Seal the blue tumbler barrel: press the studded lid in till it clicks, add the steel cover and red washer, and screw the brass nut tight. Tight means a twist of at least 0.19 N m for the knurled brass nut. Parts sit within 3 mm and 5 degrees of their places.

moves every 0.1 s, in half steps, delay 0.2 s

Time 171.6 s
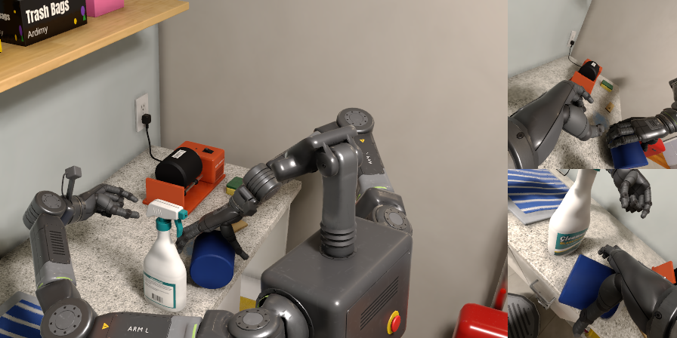C528 R487719543498599483400500508096t515468610i521627610m504627611r488626609l471619591e572658600 L439691553589541519520500402033t515486624i515421625m507456574r490460566l479461560e431693451

Rt500500501i500498501m500499501
Rt500501501i500499501m500499501
Rt500508504i500495503m500496502r500496503l500498502
Rt500502501i500498502m500497503l500495505
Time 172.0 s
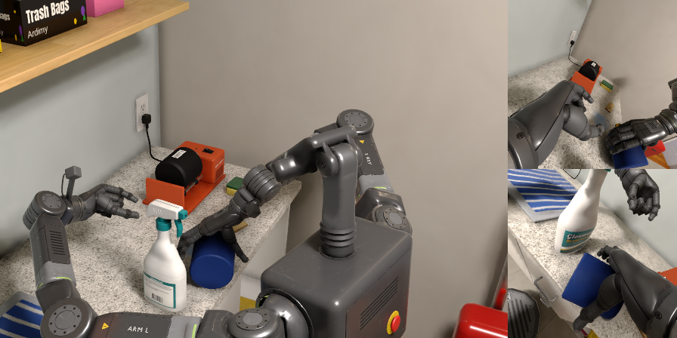C528 R488720542500599483400500501096t515471613i521622612m504624613r488623611l472617592e573659600 L439692553589541519520500402033t515486624i515421625m507456574r490460566l479461560e431693451

Rt500504503i500494505m500492506r500491507l500490508
Rt500508506i500492507m500490508r500489507l500489508
Ri500489507m500488507r500488507l500490506
Rt500506503i500487507m500488506r500487504l500498501
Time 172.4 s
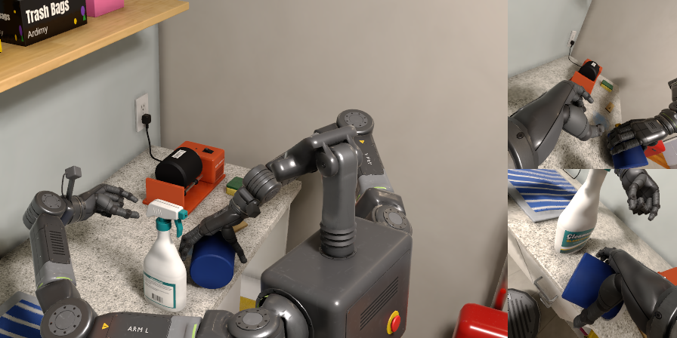C528 R488720542500598483400500501096t515475616i521619615m504620617r488618615l472612597e573659600 L439692553589541519520500402033t515486624i515421625m507456574r490460566l479461560e431693451

Rt500506502i500487504m500488503r500493502l500501499
Rt500508503i500493503m500496502r500495500l500503499
Rt500506502i500502499m500495500r500501500
Rt500508502i500492502m500498500r499500500
